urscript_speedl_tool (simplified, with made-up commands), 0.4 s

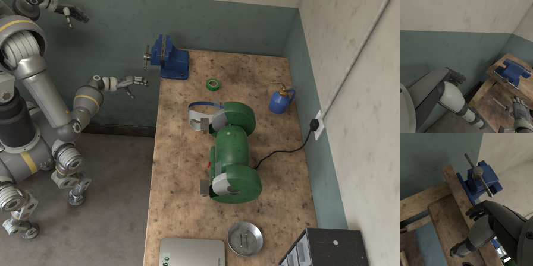R -139 1372 1258, 71 70 -7, 65 -60 47, 74, tips 12 -4 104, 17 83 105, 3 83 106, -10 83 102, -23 83 88. L -417 1169 1448, 63 59 -51, -50 -20 -84, 81, tips 13 10 103, 18 -89 104, 3 -89 105, -11 -90 102, -24 -88 86. Camera 1478, 8 80 60, 99 -10 0

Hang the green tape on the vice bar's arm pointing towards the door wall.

right: speedl(in_tool([-0.088, 0.037, -0.083, 0.07, -0.07, -0.70]), a=5)
right: rq_move(20)
right: set_thumb([0.000, 0.000, 0.000])
right: set_index([0.000, 0.000, 0.000])
right: set_middle([0.000, 0.000, 0.000])
right: set_ring([0.000, 0.000, 0.000])
right: set_little([0.000, 0.000, 0.000])
left: speedl(in_tool([0.000, 0.000, 0.000, 0.00, 0.00, 0.00]), a=5)
left: rq_move(0)
left: set_thumb([0.000, 0.000, 0.000])
left: set_index([0.000, 0.000, 0.000])
left: set_middle([0.000, 0.000, 0.000])
left: set_ring([0.000, 0.000, 0.000])
left: set_little([0.000, 0.000, 0.000])
